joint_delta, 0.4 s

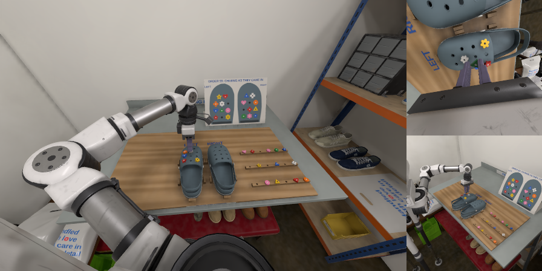R joints -83 103 83 106 68 100 42, 623 208 140, -17 -7 -98, -91 -37 18, 17. Torso joints 651. Base. Camera 250 26 570, 71 23 -66, 31 -95 0

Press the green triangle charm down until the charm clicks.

R493479524528528473489483
